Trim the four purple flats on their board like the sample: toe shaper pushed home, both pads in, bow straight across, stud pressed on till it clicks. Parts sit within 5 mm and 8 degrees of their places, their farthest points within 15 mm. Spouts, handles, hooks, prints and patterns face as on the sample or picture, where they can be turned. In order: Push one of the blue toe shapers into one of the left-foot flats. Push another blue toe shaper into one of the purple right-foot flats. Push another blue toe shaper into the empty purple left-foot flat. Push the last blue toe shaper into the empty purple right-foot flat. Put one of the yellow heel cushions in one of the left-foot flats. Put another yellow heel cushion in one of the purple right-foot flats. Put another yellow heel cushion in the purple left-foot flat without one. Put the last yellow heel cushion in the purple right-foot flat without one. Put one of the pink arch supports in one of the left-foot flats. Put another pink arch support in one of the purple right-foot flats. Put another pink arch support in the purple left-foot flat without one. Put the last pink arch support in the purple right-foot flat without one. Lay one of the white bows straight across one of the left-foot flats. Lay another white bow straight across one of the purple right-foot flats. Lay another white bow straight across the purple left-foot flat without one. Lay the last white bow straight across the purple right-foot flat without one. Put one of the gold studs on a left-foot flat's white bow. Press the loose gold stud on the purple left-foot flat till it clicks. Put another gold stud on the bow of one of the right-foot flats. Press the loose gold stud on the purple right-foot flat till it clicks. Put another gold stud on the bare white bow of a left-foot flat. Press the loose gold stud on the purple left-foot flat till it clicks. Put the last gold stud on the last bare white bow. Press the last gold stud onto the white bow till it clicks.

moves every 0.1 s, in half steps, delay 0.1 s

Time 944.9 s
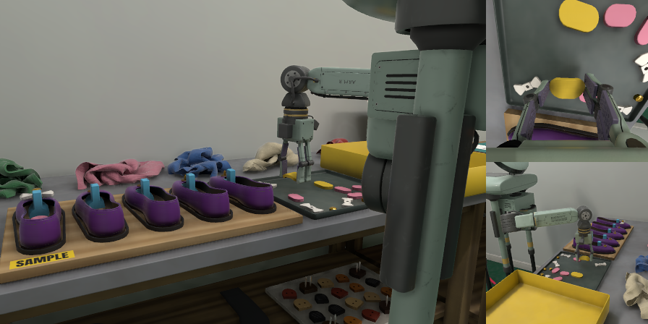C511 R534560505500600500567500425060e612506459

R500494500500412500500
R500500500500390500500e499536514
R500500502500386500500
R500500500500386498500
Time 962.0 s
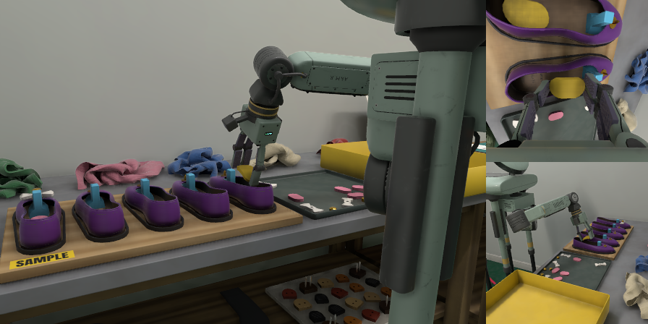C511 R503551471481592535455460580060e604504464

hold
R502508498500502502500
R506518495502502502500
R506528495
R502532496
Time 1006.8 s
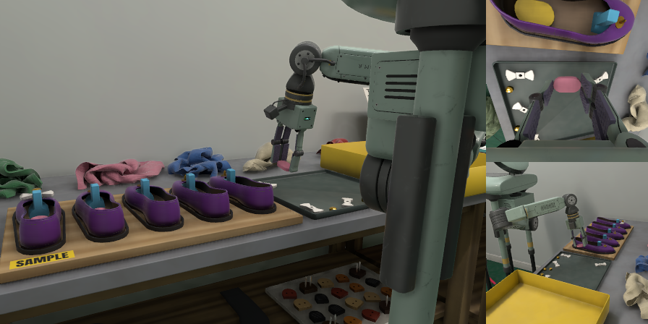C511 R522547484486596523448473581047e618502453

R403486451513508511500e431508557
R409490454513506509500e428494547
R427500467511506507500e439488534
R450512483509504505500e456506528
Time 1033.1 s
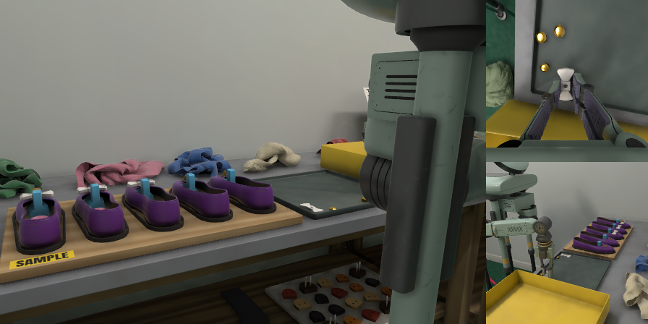C511 R587561503500600500432500573020e639514432

R396482486500506500500
R392480486500506500500
R394480486500506502500
R390482486500506502500
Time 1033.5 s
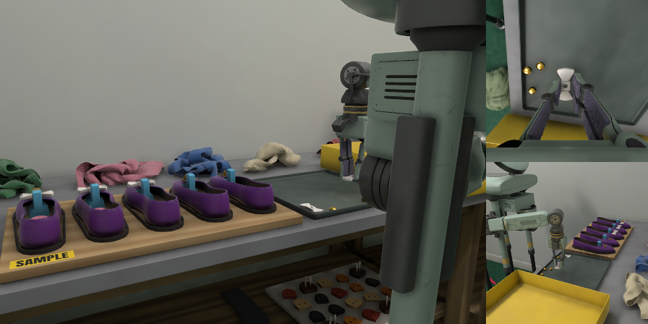C511 R566557500501600500435500576020e631509442

R392482486500508502500
R390480486500508500500
R392480486500506502500
R392482486500506502500
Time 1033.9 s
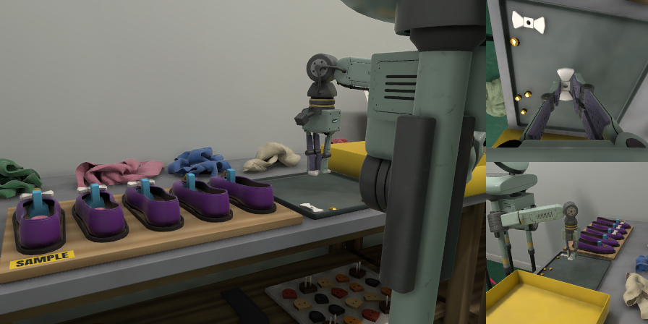C511 R544553497501600500439500579020e619503452

R392482484500506502500
R394482486500506500500e422490550
R392480486500506500500e417504554
R392482486500508502500
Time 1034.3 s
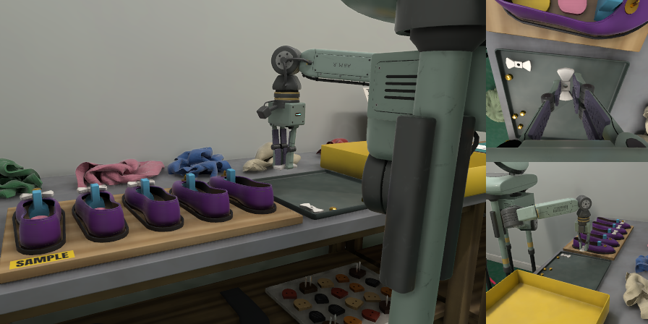C511 R521549494501600500442500582020e602501463

R392484486500508502500
R392486484500506500500
R390486484500506500500
R392488486502506502500
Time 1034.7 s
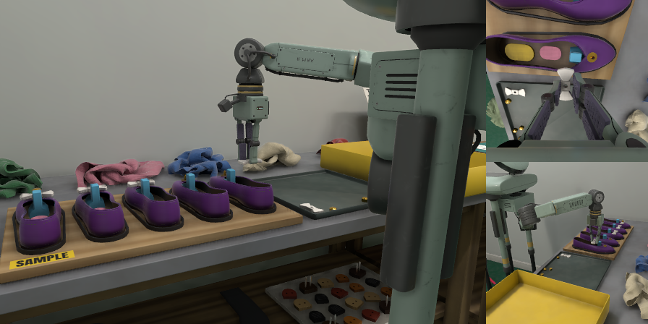C511 R499546491501600499446501584020e583498469

R392490486502506502500
R398492488500506502500
R421504489
R447516495500504502500
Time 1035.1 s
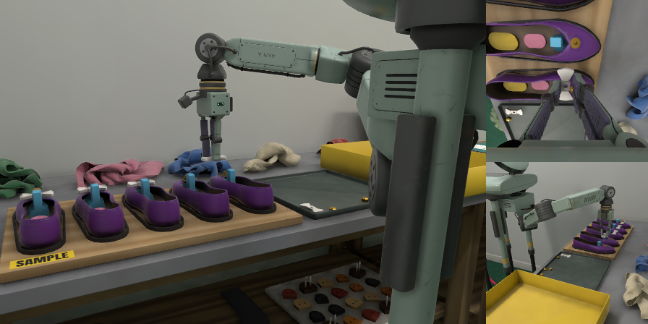C511 R478544488501600499450501587020e564497472

R474528498
R492530503
R500520502
hold
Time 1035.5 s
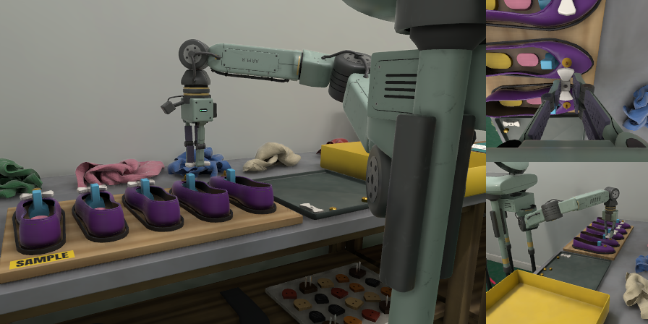C511 R473550488500600500452500588020e561499473

hold
hold
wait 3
R491502495
R481504490
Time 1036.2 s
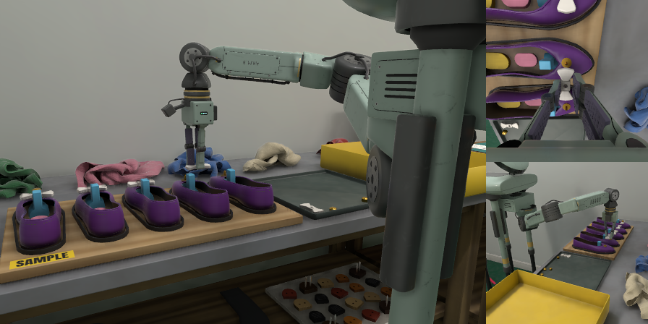C511 R472550488500600500452500587020e561499473

R473506487
R470508485
R473510487
R481512490
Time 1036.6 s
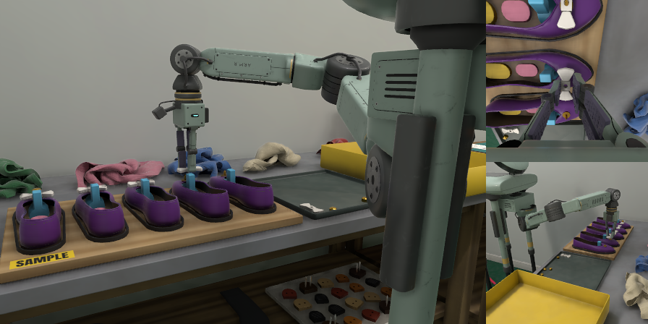C511 R466551485500600500451500587020e555500473

R489514495
R496516498
R500516500
R500516500
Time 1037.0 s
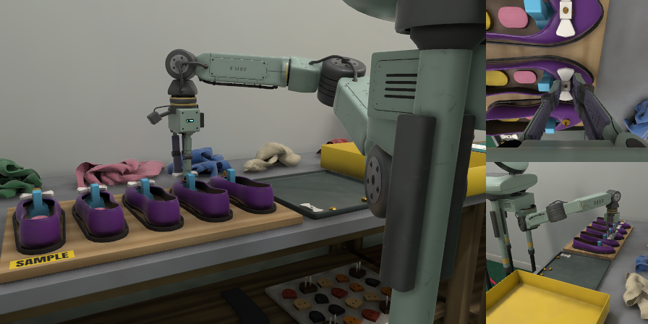C511 R465555484500600500451500587020e554501473

hold
R500504500
hold
hold
R500500500500500500510
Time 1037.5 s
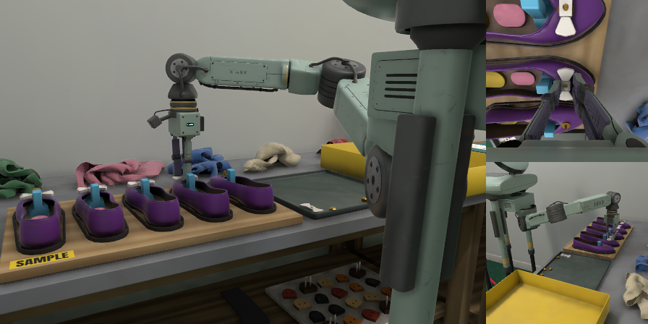C511 R465556484500600500452500587020e555502473

R500500502500500500506
hold
hold
R500490500
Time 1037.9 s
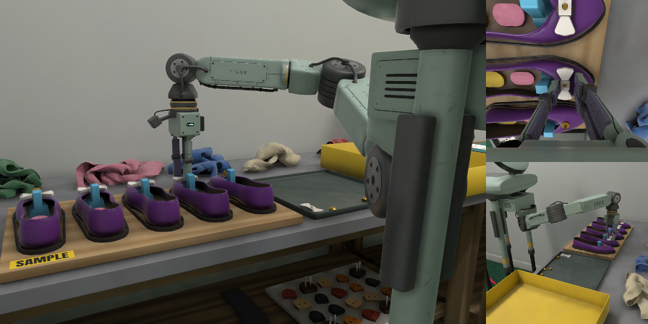C511 R465556484500600500451500587026e555502473

R500474500
R508460497502494500522
R522456494502488500500
R543466490500478500500
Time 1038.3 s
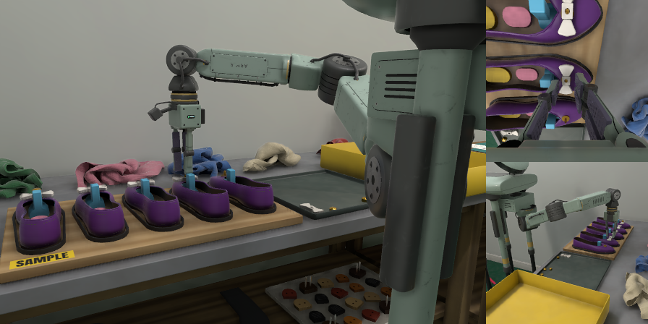C511 R467549484500600501448499585034e556499472

R565482484498470500500
R579496481500464498500
R584502478500460498500
R582502478500458498500
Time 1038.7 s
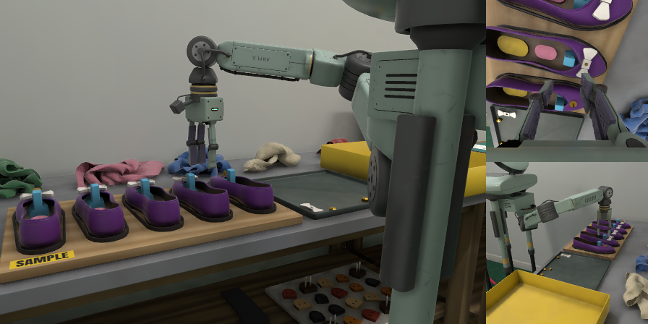C511 R481547480500600501429499571048e571499472

R584502480498458500500
R582500480498460500500
R582500480498460498500
R582502478500460498500
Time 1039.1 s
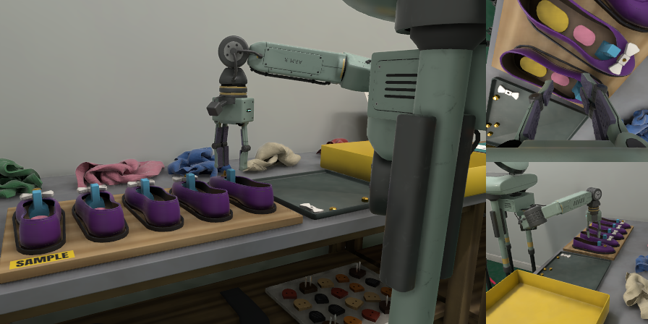C511 R499547476499600500412499547048e588502470

R582504478500460498500
R582504480498460498500
R581504480498460498500e574524473
R581508480500460498500e576504459
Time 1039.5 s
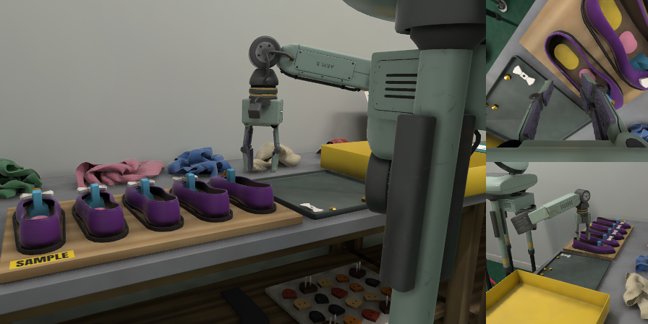C511 R516548471499600500402499520048e604508465

R578514479500460498500e574506455
R579520481498458498500e576512453
R579526481498458498500e573514447
R569532485500464498500e567508445
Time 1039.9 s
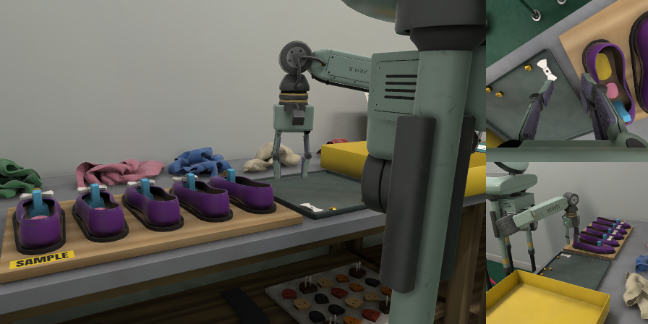C511 R532552467500600500400500490048e619510455

R557542491500468500500e557506446
R538544498498476500500e537512466
R519542506
R505530510500496498500
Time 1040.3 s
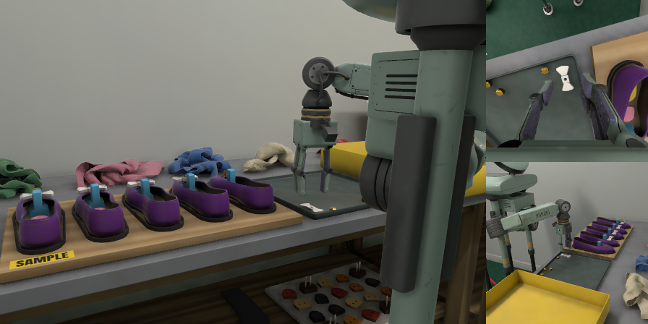C511 R540560466499600500404499474048e628513448

hold
hold
hold
hold
hold
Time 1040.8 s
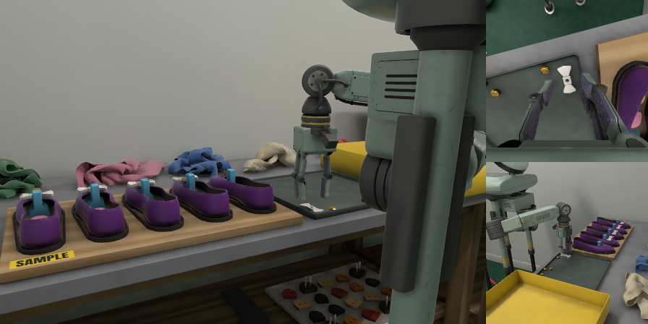C511 R541562467500600500404500473048e628514448

R500500500500540500520
R500500500500578500500
R500500500500596500500
R500500500500598500500
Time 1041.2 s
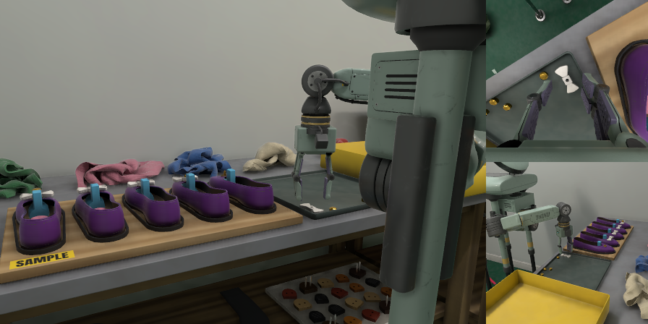C511 R540562467500600500401500516060e628508446

R500500500500598500500e501476488
R500500500500592502500e501490492
R498500500500568502500
R500500502500544500500
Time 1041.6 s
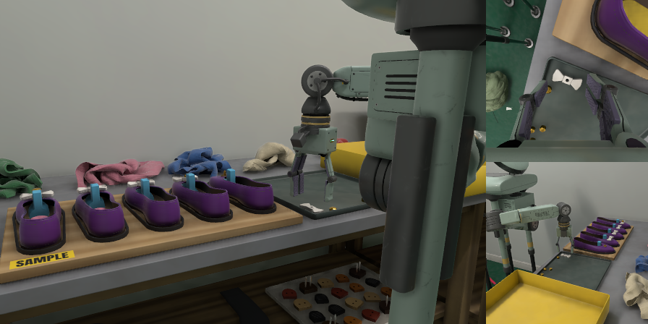C511 R540562467500600500429500570068e628504444

R500500502500532500500e498506504
R498500504500530500500e499520512
R498500504500528500500
R498500502500524500500
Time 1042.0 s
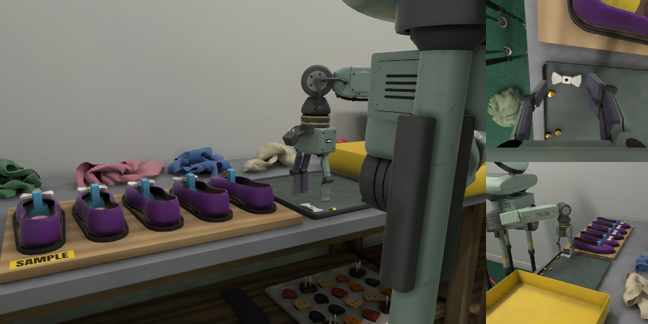C511 R540562468500600500446500584068e627505445

R498500500500516500500
hold
hold
hold
hold
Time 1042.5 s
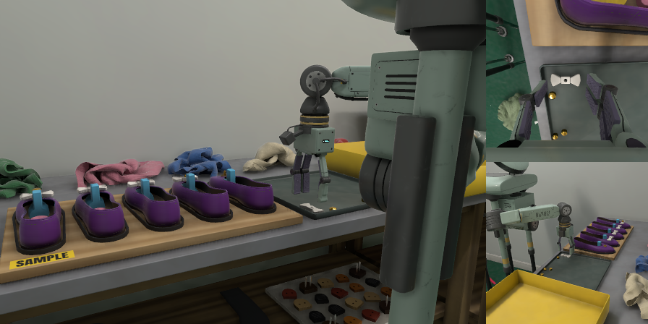C511 R540562468500600500452500588068e627504444

R502500500500462500460
R502500500500422500460
R500500500500402500460
R498500500500402500460
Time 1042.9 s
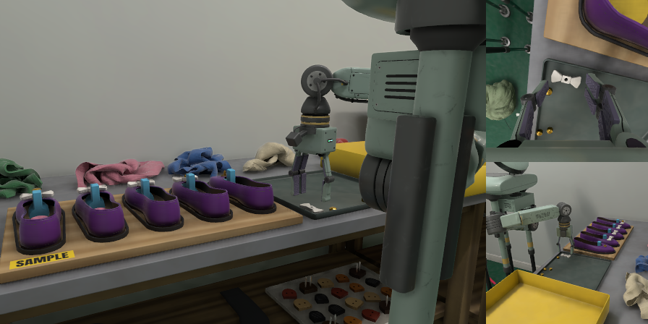C511 R540562468500600500419500559058e628510447

R498500500500404500460
R500500500498408500460e499512506
R503502494490436501460e500494498
R505502485480466500500
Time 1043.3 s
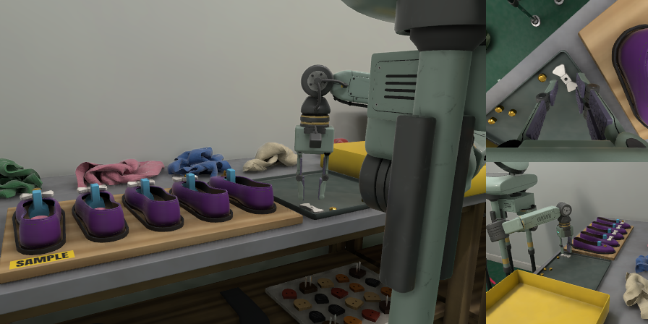C511 R540562467500600497400500504023e627515449

R506504479470480499500e493508511
R506506479466482499500e489488507
R508506477464482497500e487488509
R508504477465484495500e483484512
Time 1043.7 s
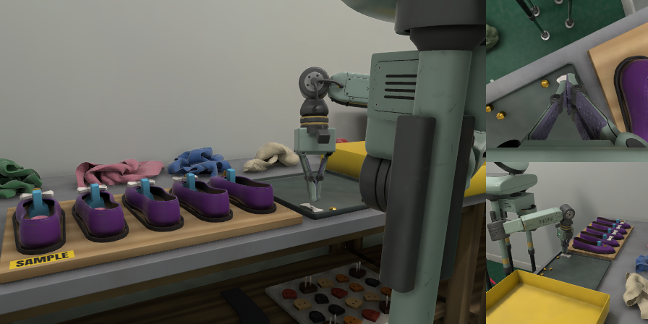C511 R542563463503597475401500489000e625514451

R508504477465484495500e479482514
R508502479465482493500e478486518
R508504479467482493500e474490521
R506510481473486492500e475486516
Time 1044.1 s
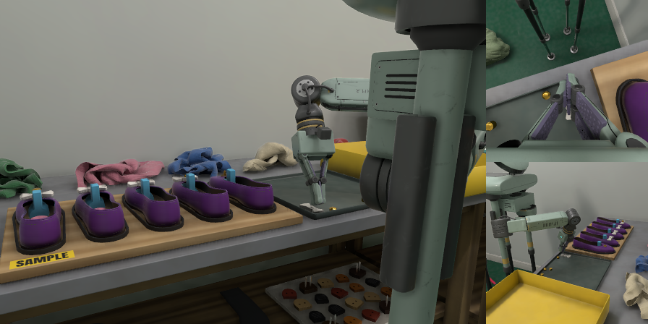C511 R543564459511588453403500477000e621511454

R505514489484492496500e483488510
R502518496
R500514500
hold
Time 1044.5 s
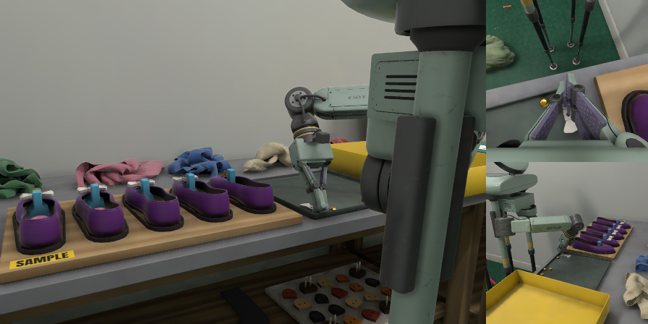C511 R544567457514584447404500474000e619511456

R499502506
R497500512
R497500514
R497498512
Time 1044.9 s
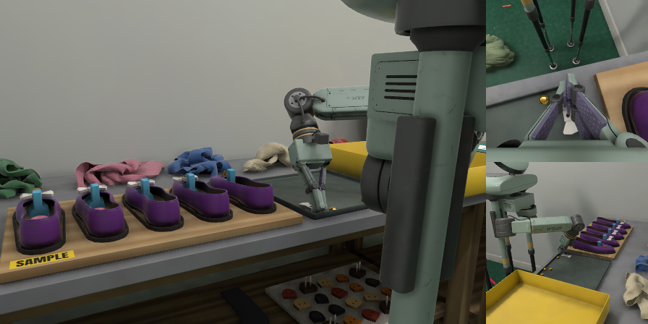C511 R543567459514584447404500474000e618511457

R497496508
R498492504500500500540
R498488502504508500540
R498488502508518501540
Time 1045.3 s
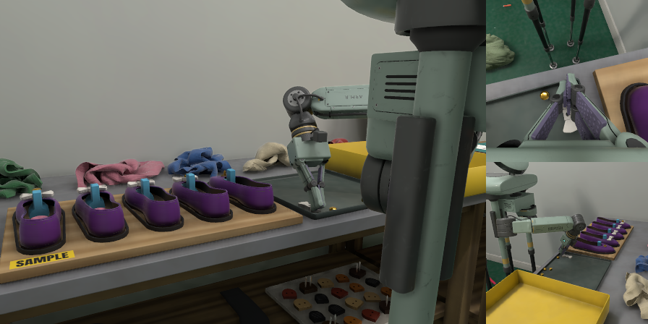C511 R543565460513584448403500476000e618510457

R497492506512526503540
R497496508514532503540
R497496508514536501540e527476465
R497496508516538500540e525474464
